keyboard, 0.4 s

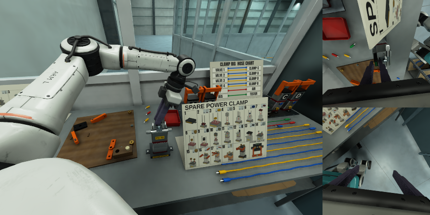R 363 213 -117, 0 100 0, 81 0 -59, 128. L -17 353 388, -37 93 -6, 15 0 -99, 20. Base. Head 36 36. Camera 541, 0 59 81, 100 0 0

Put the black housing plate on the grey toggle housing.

L> a9 r35 w2 i1 q2 x1
